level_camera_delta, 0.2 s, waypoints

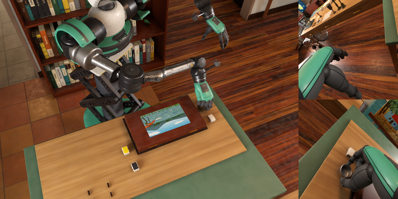R 269 1043 777, 0 100 -1, 39 0 -92, 22, tips 15 20 124, 15 69 125, 6 45 62, -10 42 56, -22 41 51. L 337 927 1101, 1 100 0, -82 1 58, 96, tips 15 12 123, 21 -106 124, 4 -106 125, -13 -107 122, -28 -104 102. Base. Camera 1075, 0 79 61, 100 0 0

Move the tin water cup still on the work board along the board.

R500494500500500500503t500497500i500504500m500500500r500500500l501500501 L500500500 B500500500
